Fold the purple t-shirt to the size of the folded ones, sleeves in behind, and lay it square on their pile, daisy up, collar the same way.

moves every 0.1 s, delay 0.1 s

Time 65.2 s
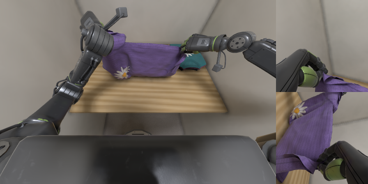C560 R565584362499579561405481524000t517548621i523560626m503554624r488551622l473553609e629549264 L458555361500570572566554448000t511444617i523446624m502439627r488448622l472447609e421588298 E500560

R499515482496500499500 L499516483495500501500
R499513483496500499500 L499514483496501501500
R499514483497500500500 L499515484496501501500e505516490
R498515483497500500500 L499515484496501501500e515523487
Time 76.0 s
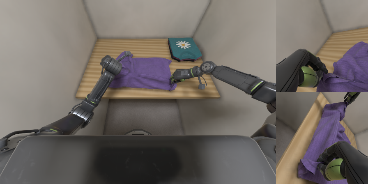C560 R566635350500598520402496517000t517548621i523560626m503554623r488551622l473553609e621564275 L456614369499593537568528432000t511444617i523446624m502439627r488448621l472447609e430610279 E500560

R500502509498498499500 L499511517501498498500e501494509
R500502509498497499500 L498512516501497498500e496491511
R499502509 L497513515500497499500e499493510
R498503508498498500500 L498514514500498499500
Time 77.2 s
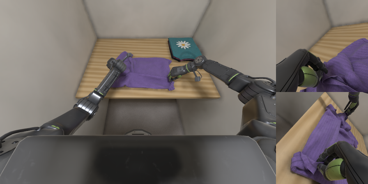C560 R566644361500599512400499509000t517548621i523560626m503554623r488551622l473553609e609570288 L456636387500593537575525438000t511444617i523446624m502439627r488448621l472447609e437606287 E500560

R499509503498499500500 L499519507500498499500
R499508503 L499517505
R499507503499499499500 L498514504500499499500
R499505501 L499511503
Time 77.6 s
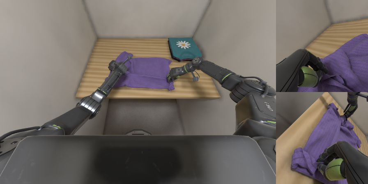C560 R566648363500600510400499508000t517548621i523560626m503554623r488551622l473553609e604573291 L456644390500593537576524440000t511444617i523446624m502439627r488448621l472447609e440605288 E500560

R499503500499499500500 L499507501501499500500
L499503499
R499499499
L499499499
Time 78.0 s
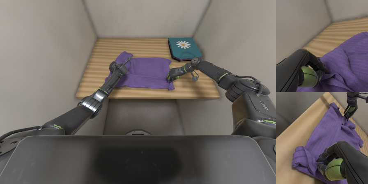C560 R566649363500600509400499507000t517548621i523560626m503554623r488551622l473553609e603574292 L456646391499593538577525441000t511444617i523446624m502439627r488448621l472447609e441605288 E500560

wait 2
R499499501e496497504 L499499499
R500499503
R500498505 L500500499
R500499505 L500501499
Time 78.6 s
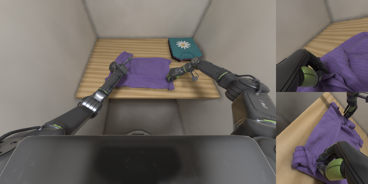C560 R566649364500600509400499507000t517548621i523560626m503554623r488551622l473553609e601573294 L456646391499593538577525441000t511444617i523446624m502439627r488448621l472447609e441605288 E500560

R501500507 L500501499
R501500509 L500502499
R501500509 L501502499
R500500507 L500501499
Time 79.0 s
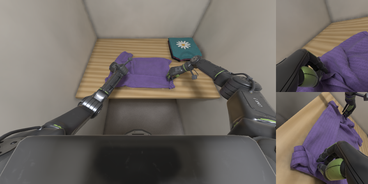C560 R567650368500600509400499507000t517548621i523560626m503554623r488551622l473553609e596574297 L457647391499593538577525441000t511444617i523446624m502439627r488448621l472447609e442605288 E500560

R500499504 L500500499
R500498502
hold
hold
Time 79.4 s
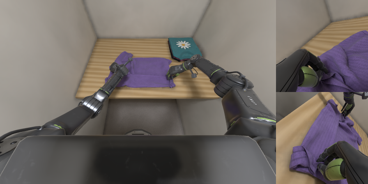C560 R567650371500600509400499507000t517548621i523560626m503554623r488551622l473553609e593574299 L457648391499593538577525441000t511444617i523446624m502439627r488448621l472447609e442604288 E500560

hold
Rt504530481i497474488m501492496r500501500 Lt508480487i497518491m503516493r500499500l500499500
Rt501515492i497484494m501498499r499505500l499504500 Lt506495497i498509496m503510495r500496500l500495500
Rt500493501i499496498m501506501r500509500l499509500 Lt504515505i498497499m502503497r500491500l501493500
Rt499484503i500501499m501509502r500509500l500507500 Lt504525507i499492501m501500498r500491500l500493500
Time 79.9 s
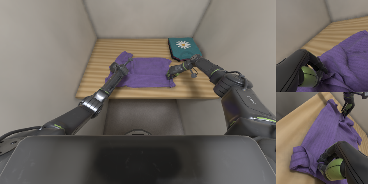C560 R567650371500600509400499507000t516547621i521560626m504555624r487556622l472557609e593574299 L457648391499593538577525441000t511445617i522446624m503438627r488444621l472442609e442604288 E500560

Rt499482504i500502499m500509502r500507500l500507500 Lt505528508i499490501r500493500l500493500
Rt499486503m500505501 Lt507525506i499492501
Rt500496501m500501500l500503500 Lt501507501i500498500m500499500
Rt500501500 Lt499499500
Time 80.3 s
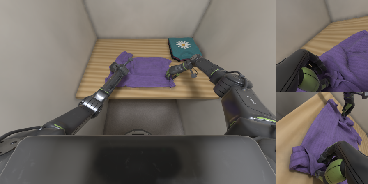C560 R567650371500600509400499507018t515529625i521562625m504563625r487563622l472564609e593574299 L457648391499593538577525441021t517473625i521436625m504438625r488437621l472436609e442604288 E500560

Rt500494499i500508500m500507500r500508500l500508500 Lt498503499i500494500m500492500r500492500l500492500
Lt499505500
Rt500494500
Lt500502500
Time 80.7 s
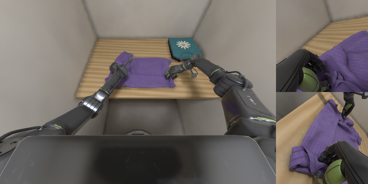C560 R567650371500600509400499507030t515524624i521570625m504570625r487570622l472572609e593574299 L457648391499593538577525441030t515476624i521431625m504431625r488430621l472428609e442604288 E500560

Rt500497500i500503500m500503500r500503500l500504500 Lt500504500i500496500m500496500r500496500l500496500
Rm500503500r500503500 Lr500497500
hold
hold
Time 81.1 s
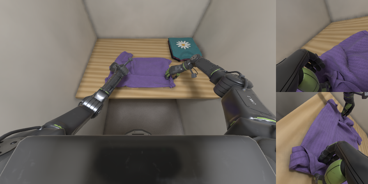C560 R567650371500600509400499507036t514521624i521573625m504573625r487573622l472575609e593574299 L457648391499593538577525441037t515479624i521427625m504427625r488427621l472424609e442604288 E500560

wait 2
R499494499t501499500i500501500 L499495498r500499500
R500489499t501498500m500501500r500501500l500501500 L499490497t500501500i500499500m500499500l500499500e496497502
R501482499i500501500 L499484496r500499500
R501477498t500498500i500502500m500502500r500502500l500502500 L499478496t500502500i500498500m500498500r500498500l500498500
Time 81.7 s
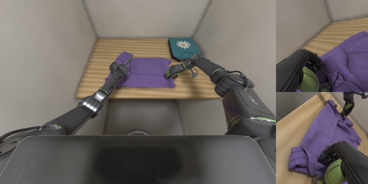C560 R568648371500600509400500507038t515520624i521573625m504573625r487574622l472576609e595573298 L457646391499593538577525441038t515480624i521426625m504426625r487426621l472424609e440604288 E500560

R501474498500501500500 L500474494499501500500i500499500
R502472498500502500500 L500472492499503500500r500499500
R503473498499506500500 L497473490499507502500
R503475498499509501500 L494475489498511504500
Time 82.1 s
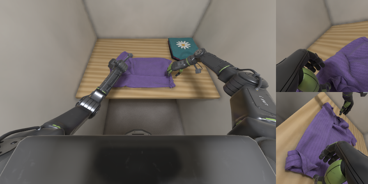C560 R569637370501600509400500509041t515519624i521575625m504575626r487575622l472577609e602567296 L457635388500593537575524438041t515481624i521425625m504425625r487424621l472422609e436605287 E500560

R502477497499510501500e514487493 L492476488498513504500
R503478496498511500500 L490477487498513504500
R504479495498511500500 L487478485498513505500
R505480494498511501500 L485478484498514505500e469495494
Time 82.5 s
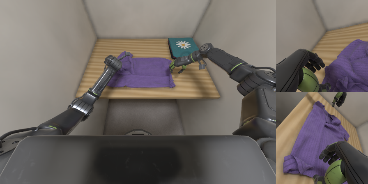C560 R570627370501600506403500525041t515519624i521575625m504575626r487575622l472578609e609562292 L454625383501594534560527424041t515482624i521425625m504425625r487424621l472422609e425605284 E500560

R505482493498510501500 L482480483497513504500
R504483493499510501500 L481482483497512504500
R504485493499510500500 L480484483498512503500
R505487492499509500500 L479486482498511503500
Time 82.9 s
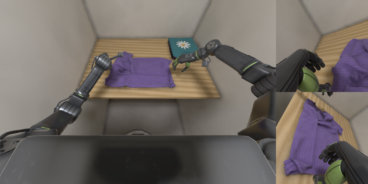C560 R573620367501600503408499540041t515519624i521575625m504575626r487576622l472578609e615558286 L446617376501595530542527413041t515482624i521425625m504425625r487424621l472422609e412603279 E500560

R505488492499509500500 L478487481498511504500
R505490492499508500500 L478488481498510503500
R504493492499507501500 L480490483498509502500
R504494493499506501500 L483492486499508502500
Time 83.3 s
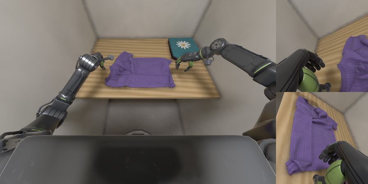C560 R576616364501600501414500552041t515519624i521575625m504575626r487576622l472578609e619555282 L437612368500596527526526407041t515482624i521425625m504425625r487424621l472422609e399599273 E500560

R503496495499505500500 L487495489499506502500
R502497497499503500500 L491496492499504502500
R500498498 L495498495
hold
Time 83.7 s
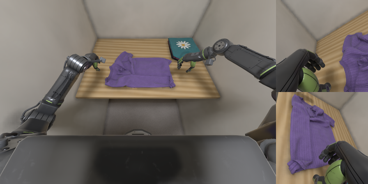C560 R577615362500600500418500557041t515519624i521575625m504575626r487576622l472578609e620555280 L432610364500597526517526405041t515482624i521425625m504425625r487424621l472422609e394596269 E500560

hold
hold
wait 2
Le509508500
L500499500e520519499
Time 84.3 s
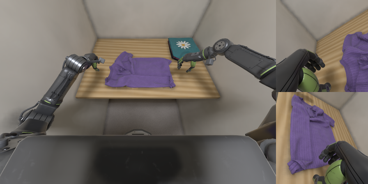C560 R577615362500600500418500557041t515519624i521575625m504575626r487576622l472578609e620554280 L432610364500597526517526405041t515482624i521425625m504425625r487424621l472422609e395597269 E500560

R500499499 Le526523498
Le529523498
Le531521499
L500499499501500500500e533520500
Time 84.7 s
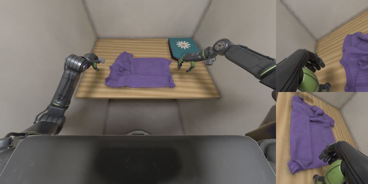C560 R577615362500600500418500557041t515519624i521575625m504575626r487576622l472578609e620555280 L432610364500597526518525405041t515482624i521425625m504425625r487424621l472422609e407607268 E500560

Le526514500
hold
hold
hold
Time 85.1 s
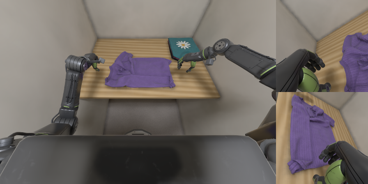C560 R577615362500600500418500557041t515519624i521575625m504575626r487576622l472578609e620555280 L432610364500596526518526405041t515482624i521425625m504425625r487424621l472422609e414611268 E500560

hold
Re499509499
Re498517498
Re497520498
Re496519499
